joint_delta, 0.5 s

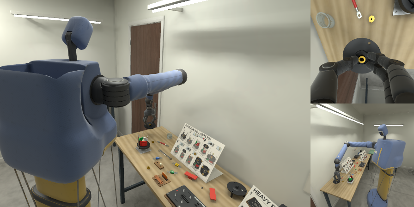R joints 94 25 -120 88 -56 -4 18, 876 -130 1004, 18 2 -98, -69 72 -11, 22, tips 0 -22 176, 15 23 178, -15 22 178. Torso joints 937. Base. Camera -682 -696 1780, 90 30 -32, 32 -95 3

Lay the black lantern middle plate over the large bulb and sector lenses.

R588558460763536320376485t500516494i500487496m500488496 B500500500
